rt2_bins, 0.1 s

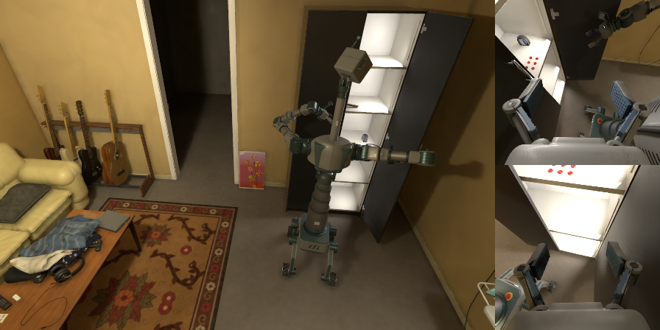R 358 -445 486, 78 32 -54, 38 -92 0, 84. L 302 -17 795, 24 -82 -52, -97 -26 -4, 96. Base. Camera -1646 200 1660, 80 19 -57, 23 -97 0

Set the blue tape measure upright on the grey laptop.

0 146 134 126 128 128 121 32 128 128 128 128 128 128 0 128 128 128
